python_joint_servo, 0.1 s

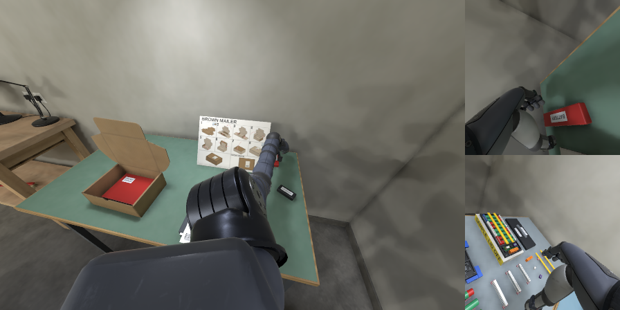R joints 88 104 -107 137 44 -38 45, 399 -360 1023, 17 3 -98, 98 13 18, 94, tips 16 -8 124, 21 100 126, 4 102 125, -12 103 122, -28 102 104. L joints 27 37 54 50 15 -52 -73, 432 813 885, -8 52 -85, -99 -11 2, 66, tips 15 -6 124, 21 -87 126, 4 -87 125, -13 -88 121, -28 -90 109. Torso joints 773. Base. Head 83 39. Camera 59 86 1495, 9 77 -63, 99 -12 0
right.servo_j([1.543, 1.820, -1.865, 2.397, 0.775, -0.661, 0.793])
right.gripper.move(0.094)
right.move_thumb(0.016, -0.008, 0.124)
right.move_index(0.021, 0.100, 0.126)
right.move_middle(0.004, 0.102, 0.125)
right.move_ring(-0.012, 0.103, 0.122)
right.move_little(-0.028, 0.102, 0.104)
left.servo_j([0.479, 0.653, 0.936, 0.870, 0.270, -0.910, -1.272])
left.gripper.move(0.066)
left.move_thumb(0.015, -0.006, 0.124)
left.move_index(0.021, -0.087, 0.126)
left.move_middle(0.004, -0.087, 0.125)
left.move_ring(-0.013, -0.088, 0.121)
left.move_little(-0.028, -0.090, 0.109)
torso.move(0.773)
base.move(0.000, 0.000, 0.000)
head.move(1.452, 0.687)

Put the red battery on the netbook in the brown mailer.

right.servo_j([1.542, 1.821, -1.868, 2.397, 0.771, -0.659, 0.795])
right.move_thumb(0.015, -0.009, 0.124)
right.move_index(0.021, 0.101, 0.126)
right.move_ring(-0.012, 0.103, 0.121)
left.servo_j([0.486, 0.644, 0.957, 0.836, 0.263, -0.874, -1.303])
left.move_little(-0.027, -0.090, 0.109)
head.move(1.451, 0.687)
